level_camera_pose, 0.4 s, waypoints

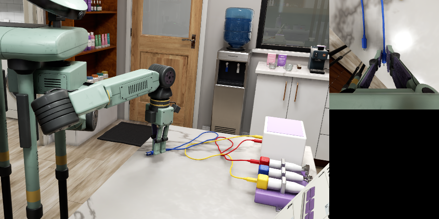R 1 461 1079, 0 100 1, 65 0 -76, 11. Base. Camera 1375, 2 29 96, 100 -5 0
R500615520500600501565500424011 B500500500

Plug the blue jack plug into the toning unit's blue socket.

R515608525500600501592500460000
